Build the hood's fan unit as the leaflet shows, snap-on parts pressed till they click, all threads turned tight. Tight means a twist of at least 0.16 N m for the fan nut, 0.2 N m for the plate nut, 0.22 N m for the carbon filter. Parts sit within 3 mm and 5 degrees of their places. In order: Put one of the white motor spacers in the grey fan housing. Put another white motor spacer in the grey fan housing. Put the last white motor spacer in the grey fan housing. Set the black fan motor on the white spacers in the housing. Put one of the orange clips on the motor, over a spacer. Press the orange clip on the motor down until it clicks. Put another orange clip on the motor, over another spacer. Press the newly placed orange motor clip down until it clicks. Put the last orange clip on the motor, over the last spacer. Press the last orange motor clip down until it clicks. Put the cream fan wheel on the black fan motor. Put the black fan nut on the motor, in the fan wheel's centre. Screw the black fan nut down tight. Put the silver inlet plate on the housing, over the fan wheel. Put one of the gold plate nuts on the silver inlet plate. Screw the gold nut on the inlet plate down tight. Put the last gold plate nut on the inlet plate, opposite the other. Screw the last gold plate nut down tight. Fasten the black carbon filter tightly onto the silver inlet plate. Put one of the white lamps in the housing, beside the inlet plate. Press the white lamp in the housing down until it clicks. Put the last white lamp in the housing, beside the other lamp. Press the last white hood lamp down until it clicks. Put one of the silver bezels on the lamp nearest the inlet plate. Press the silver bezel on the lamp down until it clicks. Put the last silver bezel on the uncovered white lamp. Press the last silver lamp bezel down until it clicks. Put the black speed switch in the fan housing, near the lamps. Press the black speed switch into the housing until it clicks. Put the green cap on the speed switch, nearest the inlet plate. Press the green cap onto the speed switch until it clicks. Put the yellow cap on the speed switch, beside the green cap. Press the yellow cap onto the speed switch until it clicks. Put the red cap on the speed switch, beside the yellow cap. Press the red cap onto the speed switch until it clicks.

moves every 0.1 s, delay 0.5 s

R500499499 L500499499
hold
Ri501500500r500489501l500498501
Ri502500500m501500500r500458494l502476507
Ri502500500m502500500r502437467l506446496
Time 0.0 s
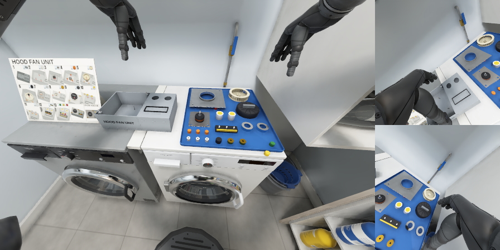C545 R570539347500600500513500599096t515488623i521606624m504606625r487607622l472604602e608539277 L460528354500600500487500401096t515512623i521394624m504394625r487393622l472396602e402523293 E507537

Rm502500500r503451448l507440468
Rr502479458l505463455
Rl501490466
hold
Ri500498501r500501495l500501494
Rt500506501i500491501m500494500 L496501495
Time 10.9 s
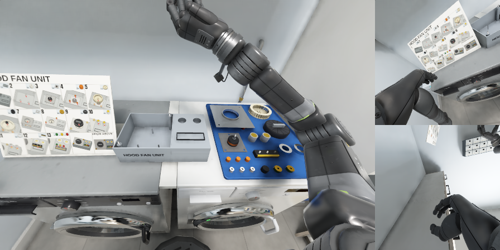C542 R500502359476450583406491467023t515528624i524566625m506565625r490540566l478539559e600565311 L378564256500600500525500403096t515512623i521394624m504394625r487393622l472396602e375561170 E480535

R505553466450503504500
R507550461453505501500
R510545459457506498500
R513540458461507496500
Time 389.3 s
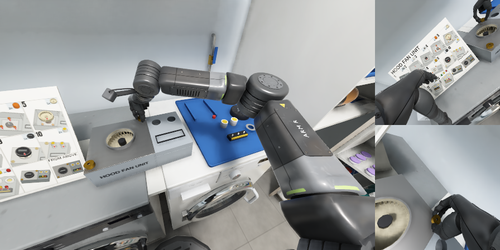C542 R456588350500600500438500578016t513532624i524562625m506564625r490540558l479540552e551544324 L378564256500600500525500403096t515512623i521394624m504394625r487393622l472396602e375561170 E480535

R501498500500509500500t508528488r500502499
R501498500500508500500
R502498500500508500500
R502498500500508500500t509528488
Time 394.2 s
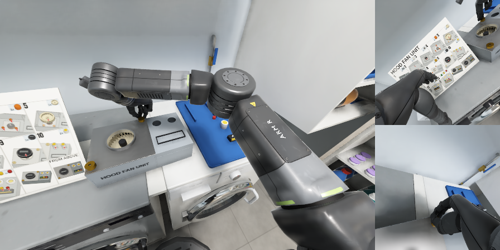C542 R456588351498600501530500595000t528548619i524560626m506564626r490542561l478540555e529540319 L379565256500600500525500403096t515512623i521394624m504394625r487393622l472396602e376562169 E480535

Rt502505499r500499501l501499501
Rr500499501
R502499499500496500500
R502499499500489500500r500499501e508495502
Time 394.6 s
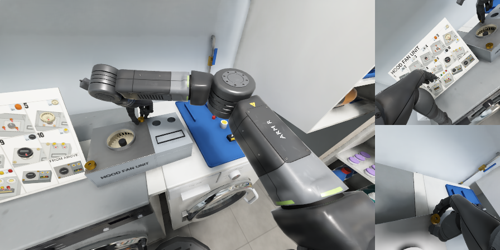C542 R456589350499600500529500596033t514521625i524568625m506569625r490542564l478540558e528541320 L378565256500600500525500403096t515512623i521394624m504394625r487393622l472396602e375562170 E480535

R502499500500475500500
R502499500500458500500
R502498500500445500500
R502499500500441501500e547512510
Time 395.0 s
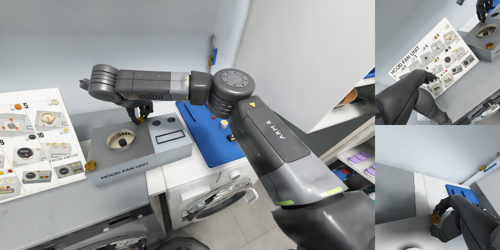C542 R456589350499600500529500596029t515525624i524568625m506569625r490541565l479539560e529541320 L378565256500600500525500403096t515512623i521394624m504394625r487393622l472396602e375562170 E480535

R502499500500442501500
R502499500500444501500
R501498499501452501500
R501498499500471502500e511509501
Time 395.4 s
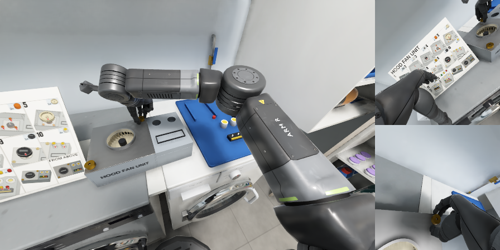C542 R456588350500600500489500599028t515525624i524568625m506568625r490540566l479539560e541541323 L378564256500600500525500403096t515512623i521394624m504394625r487393622l472396602e376561170 E480535

R500498497i500494499
R500498496499497501500i500494499
Rt500505499i500494498m500497499r500500499l500500499
R501499500500500500500t500500501i500499500m500499500r500501500l500499500
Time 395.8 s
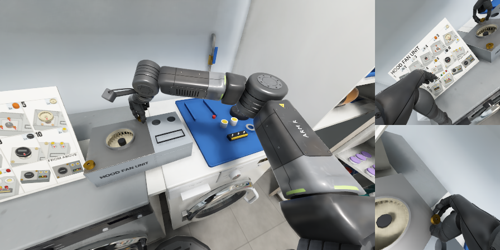C543 R456588350501600500424501565031t515525624i524572626m506569625r490540566l479539560e554547325 L378564255500600500525500403096t515512623i521394624m504394625r487393622l472396602e375561170 E480535

Ri500501500r500500501l500499500
Rt500498501r500500501l500500501
Rt500499500m500501500
R502499499
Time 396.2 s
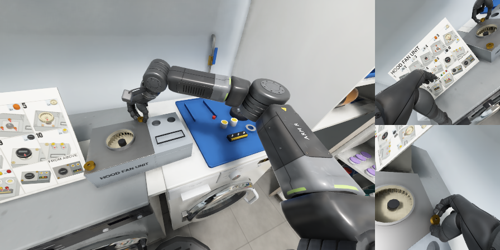C542 R456588350499600500413500550028t515525624i524568625m506569625r490540566l479539560e555548325 L378564256500600500525500403096t515512623i521394624m504394625r487393622l472396602e375562170 E480535

Rt500503500m500499500
R502499500t500506500i500496501m500495500
R502498500500499500500t500506500
Rt500505500i500495500m500495500
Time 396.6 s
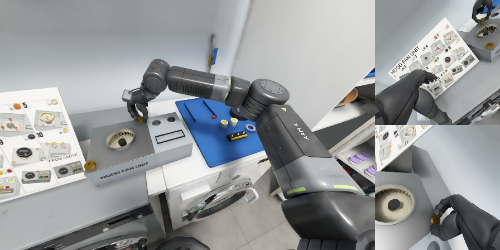C542 R456588350500600500414500550028t515526625i524568625m506568625r490540566l479539560e555548325 L378564256500600500525500403096t515512623i521394624m504394625r487393622l472396602e375562170 E480535

R502499500500500500500t500504499i500497499m500498499l500500499
Rt501519494i499490497m500491496r500500498l500500498
Rt503531486i498484494m500486493r500500497l501500497
R501498499500502500500t503530487r500500497
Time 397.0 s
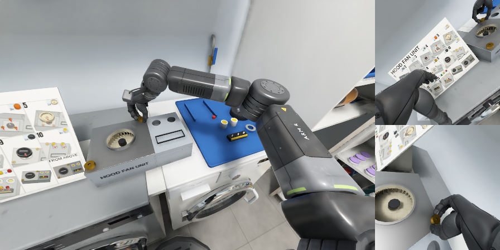C542 R456588350500600500413500550021t515530625i524566626m506565626r490540566l479539560e555548325 L378564256500600500525500403096t515512623i521394624m504394625r487393622l472396602e375562170 E480535

R501498499500505500500t502523491i497488496m499489496r500500497l501501497
R501498499500507500500i497488496m499489495r500500497
R501498500500508500500r500500497l501500498
R501498500500507500500t504525490i498487496m500488495r500500497l500500498
R501498500500507500500t505528488i497486495m500487494l500500498
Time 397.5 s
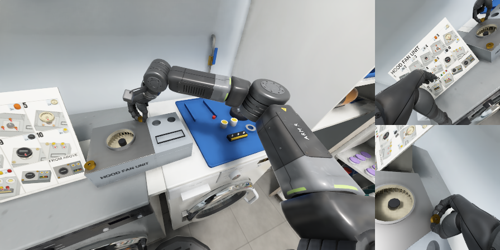C542 R456589350500600500413500550016t515533624i525564625m506563625r490540564l479539558e555548325 L378564256500600500525500403096t515512623i521394624m504394625r487393622l472396602e375562170 E480535

R501498500500507500500t506530487i497484495m500486494r500501497l500500498
R501498500500508500500m499486494l500501498
R501498500500508500500
R501498500501508500500t507528488i497486495m499487495r499501499l500501499
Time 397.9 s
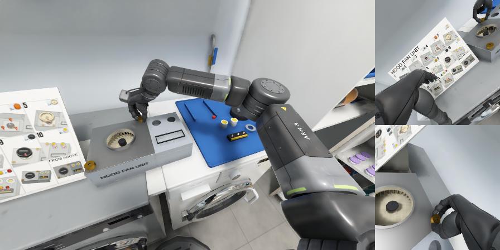C542 R456588350500600500418500558017t514532624i524564625m506563625r490540561l479540555e554547325 L378564256500600500525500403096t515512623i521394624m504394625r487393622l472396602e375562170 E480535

R501498500500508500500t507526489m500489495r499501499l500501499
R501498500500508501500t508525490i497488495
R501498500500508500500t508524491i498488496m500490496r500501499
R501498499500507500500t508525490
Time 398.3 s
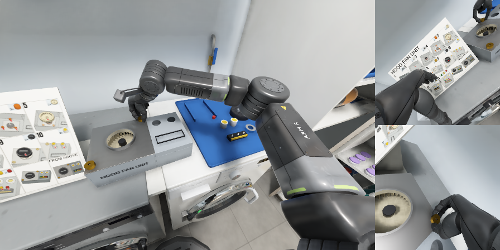C542 R456588350500600499424500565016t513532624i524563625m506563625r491541558l479540552e553546325 L378564256500600500525500403096t515512623i521394624m504394625r487393622l472396602e375562170 E480535

R501498499500505500500t509527489m499489495r500501499
hold
Rt510526490
hold
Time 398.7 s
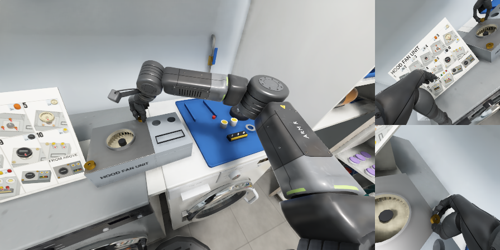C542 R456588351499600500431500573016t512532624i524563625m506562625r490542557l478542551e552545325 L378564256500600500525500403096t515512623i521394624m504394625r487393622l472396602e375562170 E480535

hold
R501498499500504500500t510525490i497487496m500490496
R501498499500506500500
R501498499500508500500
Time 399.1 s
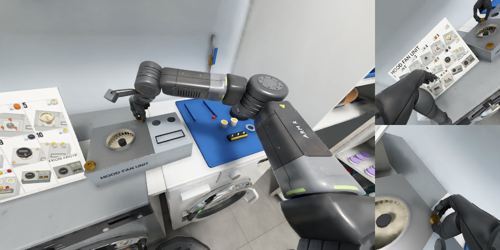C542 R456588350500600500435500576016t512532624i524563625m506562625r490543556l478542551e552545324 L378564256500600500525500403096t515512623i521394624m504394625r487393622l472396602e375562170 E480535

R501498499500508500500
R501498499500508500500t512524491i497488496
R501498499500508500500
R500498499500508500500m499490496e493495499
R500498499500508500500t512523491m499492496
R500498498500508500500t513523491m500494497
